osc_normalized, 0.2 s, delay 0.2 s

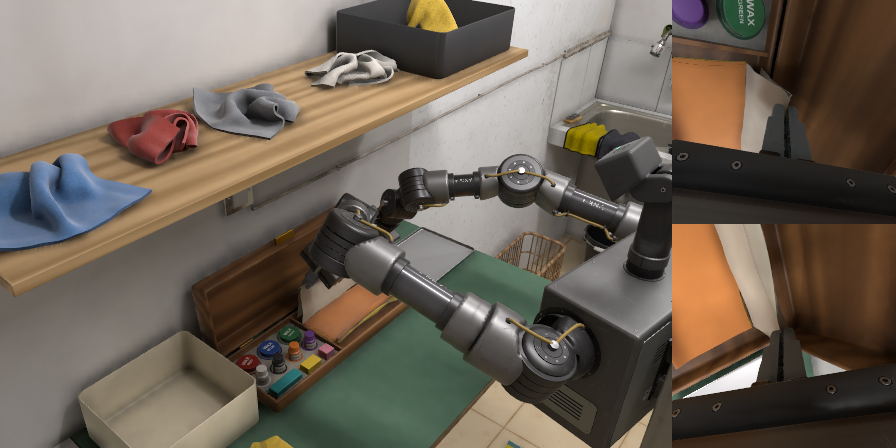R 743 62 131, 53 11 -84, 82 16 54, 3. L 704 266 131, 53 11 -84, 83 16 54, 3. Base. Camera -331 991 1060, 67 -53 -52, -62 -79 0

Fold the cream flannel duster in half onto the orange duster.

[-0.046, -0.009, -0.015, -0.002, 0.004, 0.000, 0.95, -0.045, -0.007, -0.012, 0.000, 0.000, 0.000, 0.90, 0.000, 0.000, 0.000]
